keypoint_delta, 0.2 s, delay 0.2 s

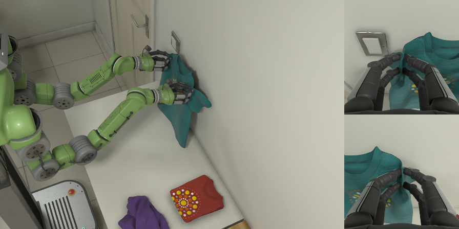R 128 1247 1083, 87 26 41, 43 0 -90, 0, tips 18 -6 147, 18 10 148, -18 9 148, -18 -8 147. L 37 1248 1276, 87 26 41, 43 0 -90, 1, tips 18 8 147, 18 -9 147, -18 -8 147, -18 8 147. Base. Camera 1658, 4 79 61, 100 -5 0

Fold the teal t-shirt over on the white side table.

R524501511502499495498499503t500532478i500456468m500457468r500542468 L524500512499501502503501494t500471481i500542470m500542469r500458469 B474496503
